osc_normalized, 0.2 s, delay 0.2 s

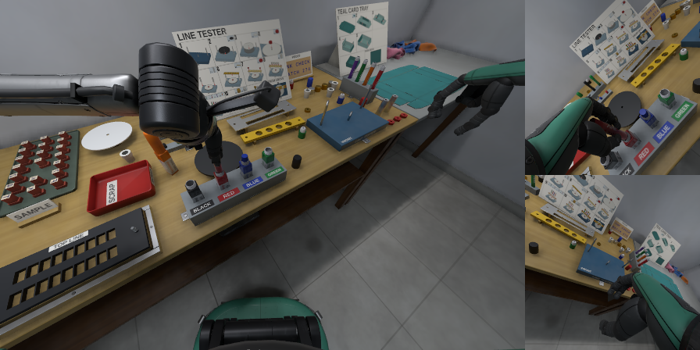R 491 -423 200, 0 0 -100, 98 20 0, 47, tips 15 16 125, 24 77 125, 6 78 125, -9 41 66, -21 39 60. L 440 89 150, 3 -1 -100, -96 -27 -3, 7, tips 15 -35 124, 24 -55 125, 7 -58 125, -10 -43 56, -22 -42 51. Base. Camera 169 -3 424, 62 -2 -78, -3 -100 1

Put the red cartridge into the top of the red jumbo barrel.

[0.000, 0.000, 0.000, 0.000, 0.000, 0.000, 0.03, 0.000, 0.000, 0.000, 0.000, 0.000, 0.000, 0.000, 0.000, 0.000, 0.000, 0.000, 0.000, 0.000, 0.000, 0.000, 0.001, -0.001, -0.009, 0.000, 0.000, 0.000, 1.00, 0.000, 0.000, 0.000, 0.000, 0.000, 0.000, 0.000, 0.000, 0.000, 0.000, 0.000, 0.000, 0.000, 0.000, 0.000, 0.000, 0.000, 0.000]
